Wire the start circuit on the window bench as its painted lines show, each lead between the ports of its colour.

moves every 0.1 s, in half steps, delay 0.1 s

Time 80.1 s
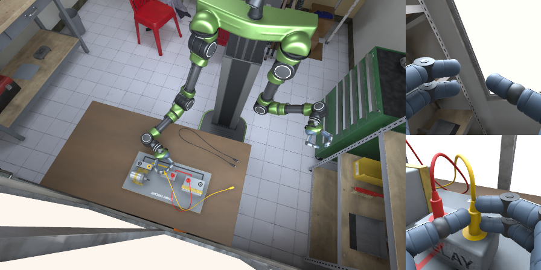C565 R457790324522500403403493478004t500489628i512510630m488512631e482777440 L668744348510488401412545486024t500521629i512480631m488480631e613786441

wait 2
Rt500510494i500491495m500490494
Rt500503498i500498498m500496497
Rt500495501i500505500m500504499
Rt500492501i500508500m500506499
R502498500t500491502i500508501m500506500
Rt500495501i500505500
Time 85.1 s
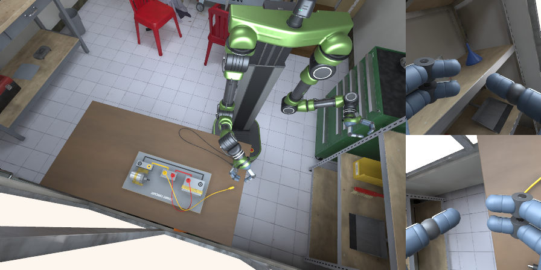C565 R562767309512577437414540532024t500479630i512520631m488520630e546782419 L735744366534488407418544465024t500521629i512480631m488480631e658786443

hold
hold
hold
hold
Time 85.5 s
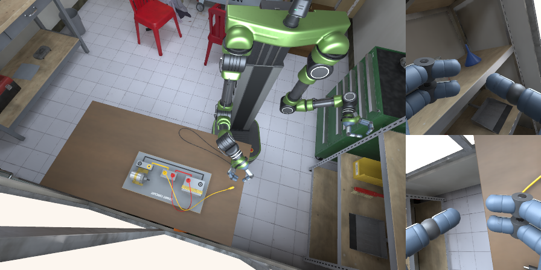C565 R561767309512577437414540532024t500479630i512520631m488520630e546782419 L734744366534488407418545465024t500521629i512480631m488480631e658786443

hold
hold
R491512504511510498500
R487526503524520495500
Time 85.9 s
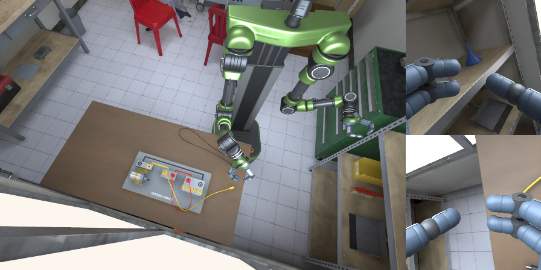C565 R561768309511577438414539533024t500479630i512520631m488520630e546782419 L734744366534488407418545465024t500521629i512480631m488480631e658786443

R485538503534530494500
R481544502541536491500
R480550499543540492500
R480550497543542492500
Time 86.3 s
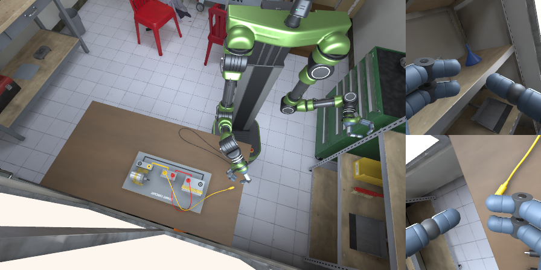C565 R558776309504590456426532559024t500479630i512520631m488520630e547780415 L734744366534488407418544465024t500521629i512480631m488480631e658786443

R483552494543544492500
R483550492543546492500
R486550488541548493500
R488546489538546495500
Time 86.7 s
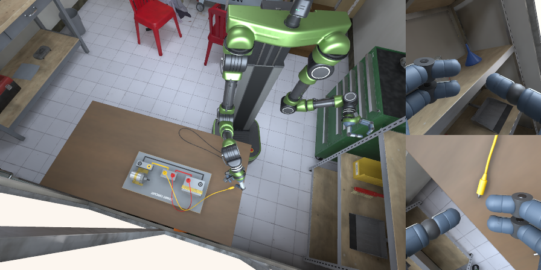C565 R554786308501598482448516584024t500479630i512520631m488520630e547777407 L734744366534488407418545465024t500521629i512480631m488480631e658786443

R492540490532542495500
R494530492527536498500
R497518495516524500500
hold
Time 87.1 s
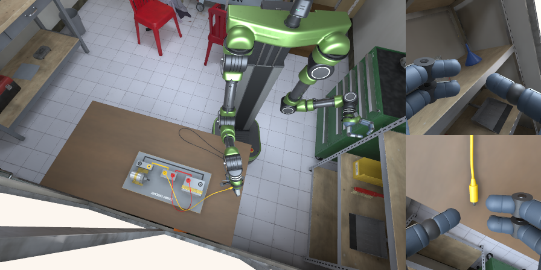C565 R553792306500600499469501595024t500479630i512520631m488520630e548774401 L734744366534488407418545465024t500521629i512480631m488480631e658786443

hold
hold
R500536502
R502572500
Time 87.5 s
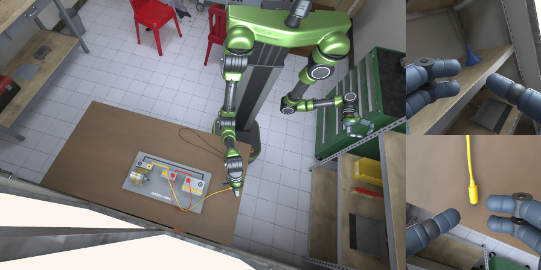C565 R553794306500600500470500595024t500479630i512520631m488520630e549774401 L734744366534488407418544465024t500521629i512480631m488480631e658786443

R502584500
R502566500
R500544502
R500530502498502500500
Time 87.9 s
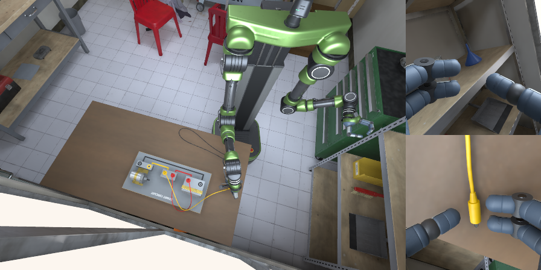C565 R554807306500600500470500595024t500479630i512520631m488520630e549776405 L734744366534488407418545465024t500521629i512480631m488480631e658786443

R500518502
R500512502
hold
hold
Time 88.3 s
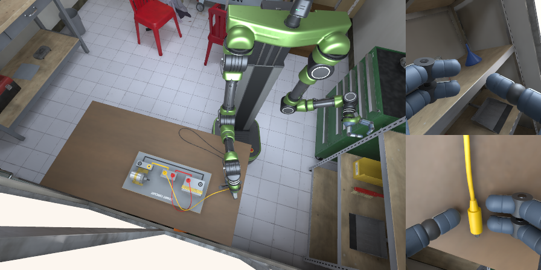C565 R554809306500600499471501596023t500479629i512520631m488520630e549777406 L734744366534488407418544465024t500521629i512480631m488480631e658786443

hold
Rt500504500i500495500m500495500
Rt500504501
Rt500504501i500495500m500495500
Rt500504501i500495500m500495500
Rt500504500i500495500m500495500
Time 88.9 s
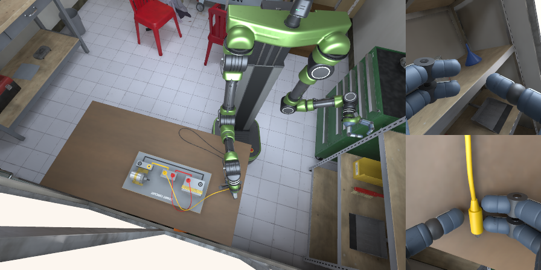C565 R554809306500600499471501596014t500484629i512515631m488515630e549777406 L734744366534488407418544465024t500521629i512480631m488480631e658786443

Rt500505500i500495500m500495500
Rt500505500i500495500m500495500
Rt500500501i500499500m500499500
Rt500504497i500497497m500496497
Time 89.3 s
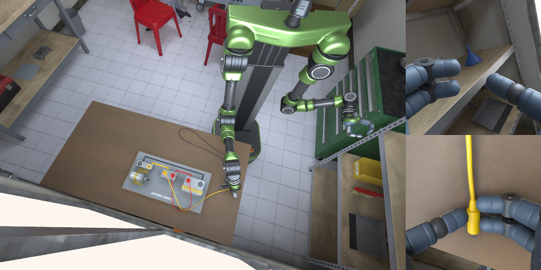C565 R554809306500600499471501596007t500487630i512511631m488512631e549777406 L734744366534488407418544465024t500521629i512480631m488480631e658786443

Rt500509493i500493495m500492495
R497504503t500513491i500490494m500490494
Rm500490495
hold
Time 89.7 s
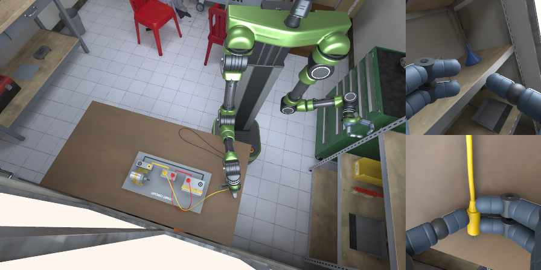C565 R554810306500600499471501596005t500489627i512510630m488511630e549777406 L734744366534488407418544465024t500521629i512480631m488480631e658786443

Rt500511494
hold
hold
R499490504
R499476504
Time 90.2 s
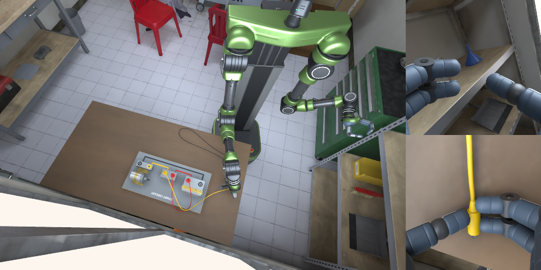C565 R554809306500600500471500596005t500489627i512510630m488511630e549777406 L734744366534488407418544465024t500521629i512480631m488480631e658786443

R499450504490498500500
R496428501480498499500
R484402490471496499500
R469382474467492498500
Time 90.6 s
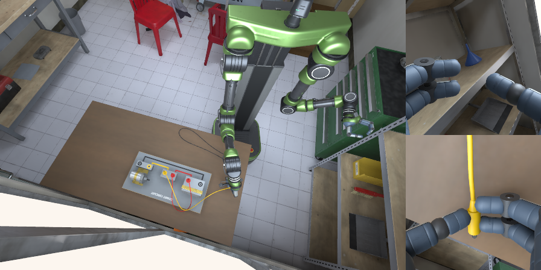C565 R553798306500599490469510595005t500489627i512510630m488512631e548778408 L734744366534488407418544465024t500521629i512480631m488480631e658786443

R453374458469488499500
R439376446471486501500
R432382440472482504500
R429384438474480504500
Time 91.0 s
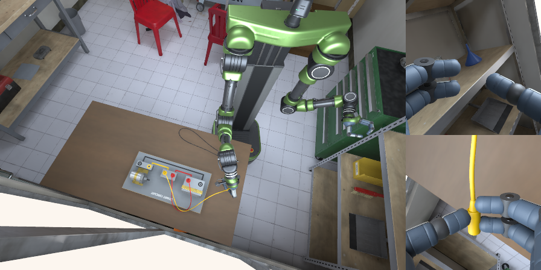C565 R543776296502596471461527588005t500489627i512510630m488512631e544773400 L734744366534488407418545465024t500521629i512480631m488480631e658786443

R427386437476478507500
R422388438476476507500
R413394444475476508500
R401400451475476510500
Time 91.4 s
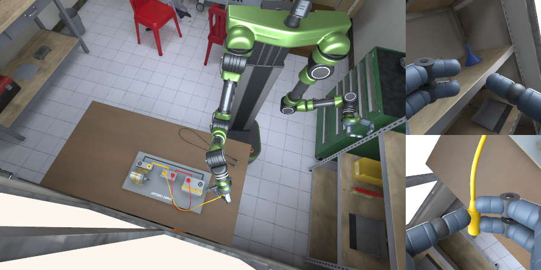C565 R530756284503591458448538577005t500489627i512510630m488512631e535764388 L734744366534488407418545465024t500521629i512480631m488480631e658786443

R389410465474478512500
R378418477474480512500
R368432491474482514500
R362442502474484514500
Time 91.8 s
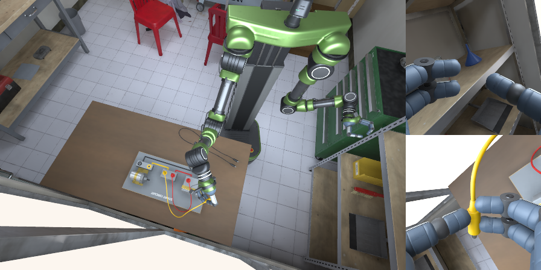C565 R508741278503583444435544563005t500489627i512510630m488512631e522755383 L734744366534488407418545465024t500521629i512480631m488480631e658786443

R359456513473486516500
R357466523473488518500
R356478533473492520500
R357486540470494522500
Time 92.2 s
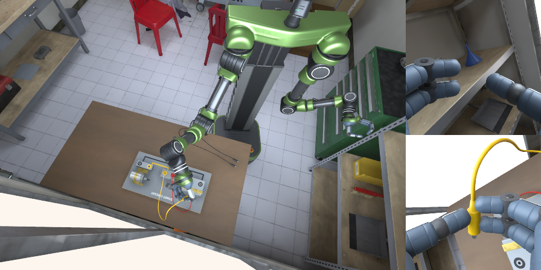C565 R482734281499573432426545550005t500489627i512510630m488512631e508752386 L734744366534488407418545465024t500521629i512480631m488480631e658786443

R359492546470494522500
R360500551470496524500
R361506555469500525500
R364514560471502528500
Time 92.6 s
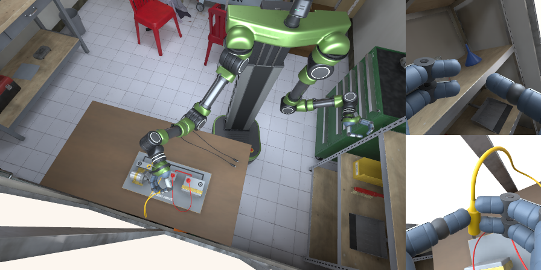C565 R456733289492558419418543539005t500489627i512510630m488512631e498752395 L734744366534488407418545465024t500521629i512480631m488480631e658786443

R372522570470506532500
R380534578469508534500
R398552589471510536500
R421568596472512539500
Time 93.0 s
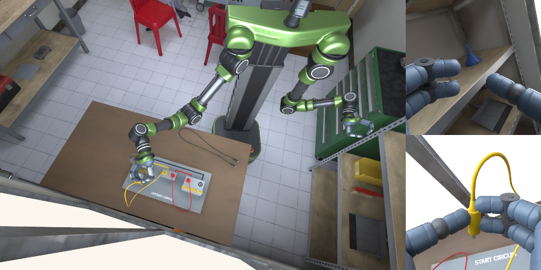C565 R433739302478539410412533535005t500489627i512510630m488512631e494757406 L734743366534488407418545465024t500521629i512480631m488480631e658786443

R455588602474514541500
R487602604475514543500
R511610601479512544500
R520612597483512545500
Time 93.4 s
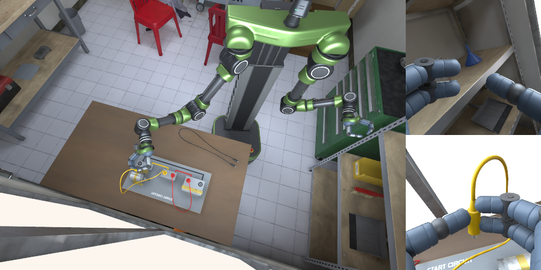C565 R428756320464517408409515539004t500489627i512510630m488512631e504771421 L734743366534488407418545465024t500521629i512480631m488480631e658786443

R521616585486512542500
R520618573491512539500
R513606546495510530500
R507586522500506518500
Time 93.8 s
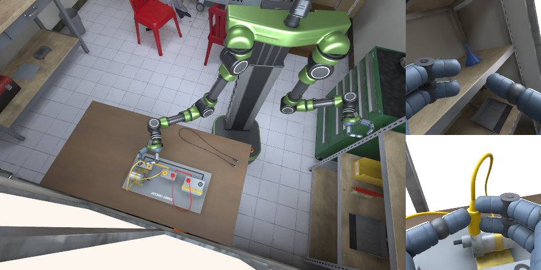C565 R431777334455501411411496545004t500489627i512510630m488512631e517779431 L734744366534488407418545465024t500521629i512480631m488480631e658786443

R503550505500502508500
R501522502
hold
R501498502
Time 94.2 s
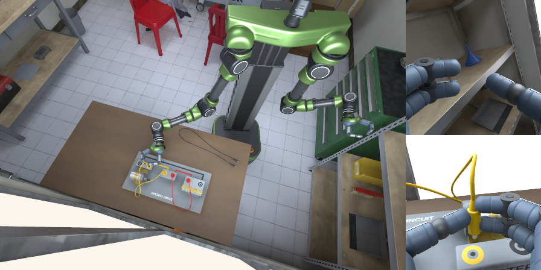C565 R431784334454499411411493546004t500489627i512510630m488512631e518779431 L734744366534488407418545465024t500521629i512480631m488480631e658786443

hold
hold
hold
hold
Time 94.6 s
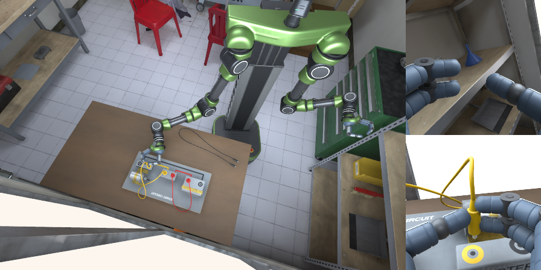C565 R431784334454500411411493546004t500489627i512510630m488512631e518779431 L734744366534488407418545465024t500521629i512480631m488480631e658786443

R502496500
hold
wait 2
R501514502
R504528501498498500500
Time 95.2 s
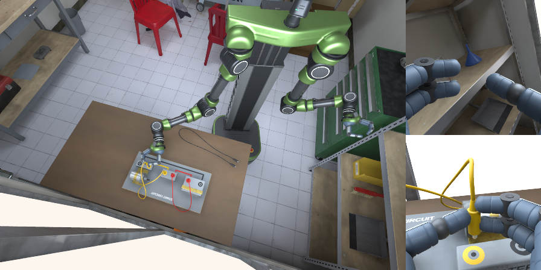C565 R431784334454500411411493546004t500489627i512510630m488512631e518779431 L734744366534488407418545465024t500521629i512480631m488480631e658786443

R504532501
R502524500
R501516502
R501512502
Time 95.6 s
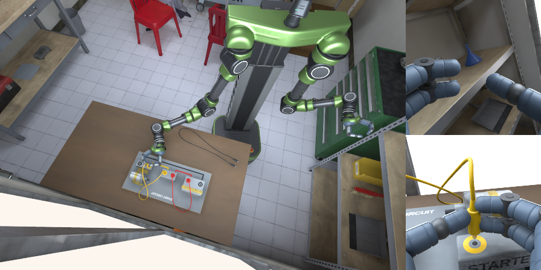C565 R431789334455499411411493545004t500489627i512510630m488512631e517779431 L734744366534488407418545465024t500521629i512480631m488480631e658786443

hold
hold
hold
hold
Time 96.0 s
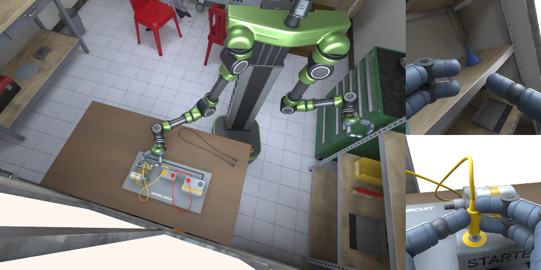C565 R431790334455499411411493545004t500489627i512510630m488512631e517779431 L734744366534488407418545465024t500521629i512480631m488480631e658786443

R501500502
R501504502
R501508502
R501510502
R500512502
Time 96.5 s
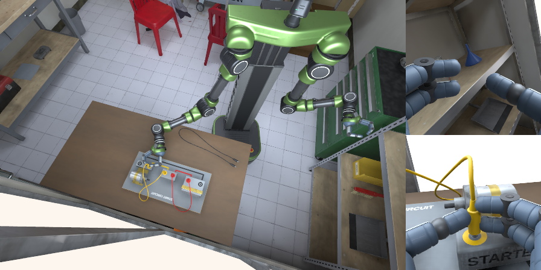C565 R431791334455499411411493545004t500489627i512510630m488512631e517779431 L734744366534488407418545465024t500521629i512480631m488480631e658786443

R500514502
R500516502
R502520500
R502522500
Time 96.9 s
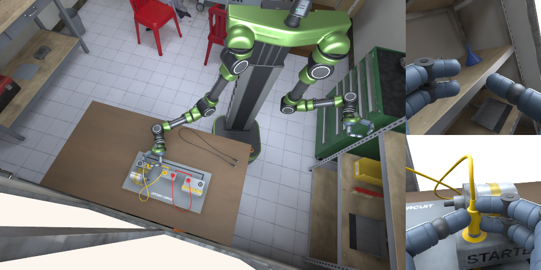C565 R431792334455499411411493545004t500489627i512510630m488512631e517779430 L734744366534488407418544465024t500521629i512480631m488480631e658786443

hold
hold
hold
R500506500
R500500500
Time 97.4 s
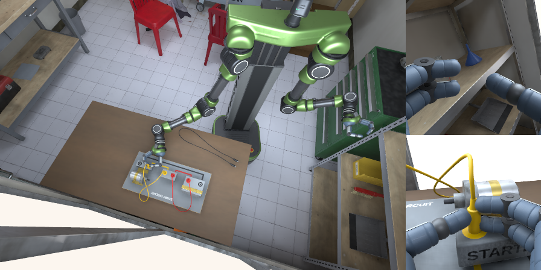C565 R431793334455498411411493545004t500489627i512510630m488512631e517779430 L734744367534488407418544465024t500521629i512480631m488480631e658786443

R500496502
hold
R500496502
hold
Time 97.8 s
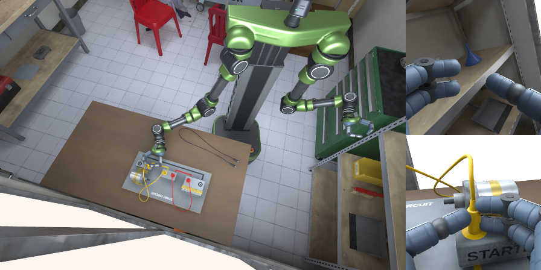C565 R431793334455499411411493545004t500489627i512510630m488512631e517779431 L734744366534488407418545465024t500521629i512480631m488480631e658786443

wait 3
Rt500506497i500494497m500493496
Rt500498500i500502499m500501498
Rt500492502i500507501m500506500
R502496500t500492502i500508501m500506500
Rt500493502m500505500
Rt500497501i500503500m500502500
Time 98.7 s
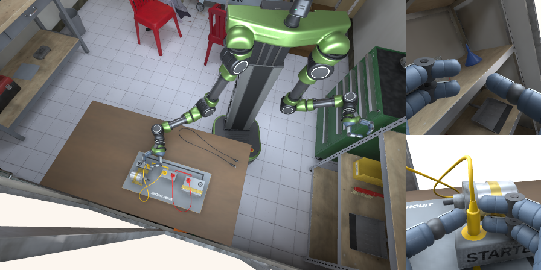C565 R431792334455499411411493545018t500482629i512517631m488517631e517779431 L734744366534488407418545465024t500521629i512480631m488480631e658786443

hold
R501498504t500501500
R505496512
R511494521500502502500
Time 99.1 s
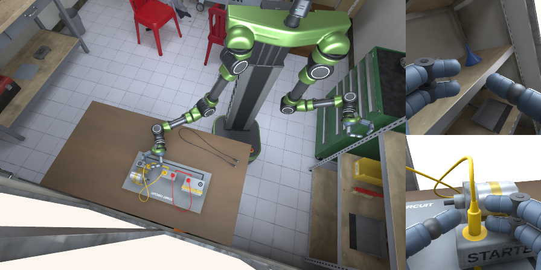C565 R432792335455499411411493545020t500481630i512518631m488518630e517779431 L734744366534488407418545465024t500521629i512480631m488480631e658786443

R518488535500502508500
R522480544500502516500
R519472540503496532500
R513464530506492545500t500498500i500502500m500502500
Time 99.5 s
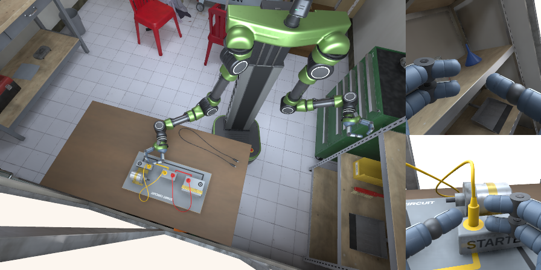C565 R435789341455495411412485545020t500481630i512518631m488518630e523781435 L734744366534488407418545465024t500521629i512480631m488480631e658786443

R508454518508488553500
R505448514511486558500
R514444512510482562500
R526448510512480562500
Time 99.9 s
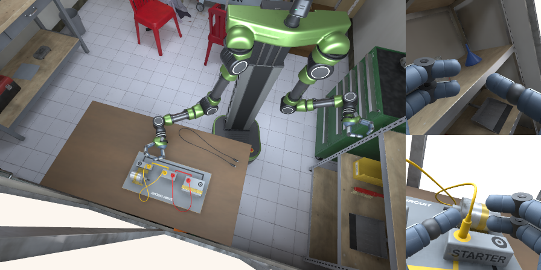C565 R437780344466487407420452536024t500479630i512520631m488520631e521781435 L734744366534488407418545465024t500521629i512480631m488480631e658786443

R545460511512478561500
R557472510515478559500
R569486511515476559500
R576494510515474557500
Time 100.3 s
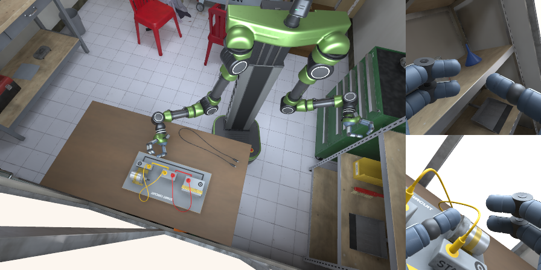C565 R446775345485485402440423521024t500479630i512520631m488520631e523782436 L734744366534488407418545465024t500521629i512480631m488480631e658786443

R578500511517472558500
R580502511517470556500
R580504509517468556500
R582508510518468554500
